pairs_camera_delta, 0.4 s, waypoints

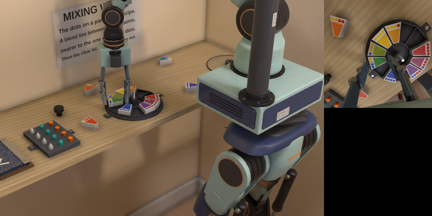R -149 -36 1679, -2 86 51, 98 -8 17, 56. Base. Camera 861, 1 -86 -51

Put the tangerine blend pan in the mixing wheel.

position x=-4 y=-38 z=-18 rotation rx=+0.1 ry=-2.3 rz=-1.2 | base forward=+0 left=+0 turn_left=+0.0
